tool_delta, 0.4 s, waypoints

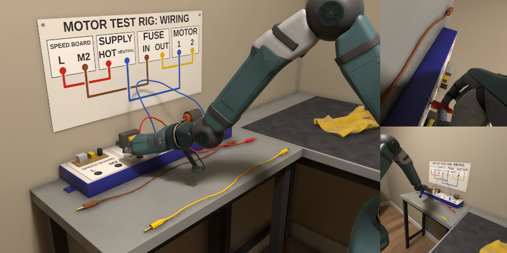R -140 397 889, -38 43 82, -92 -8 -38, 0, tips 17 36 106, 19 57 107, 7 45 62. Base. Camera 459, 0 35 94, 100 0 0

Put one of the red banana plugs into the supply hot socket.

R512498505500500500500t503519488i504483489m500500500 B500500500
